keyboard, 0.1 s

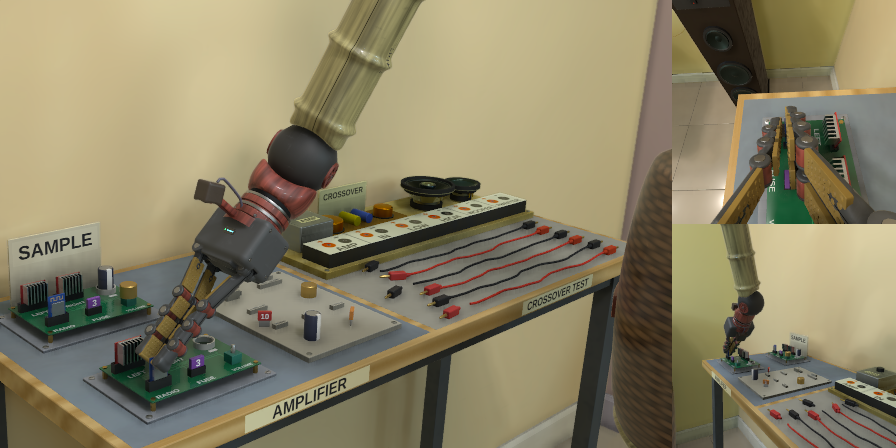R -164 451 933, -50 68 -53, -71 2 70, 4. Camera 509, 2 30 95, 100 -6 0

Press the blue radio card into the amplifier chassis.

> d1 f2 x4
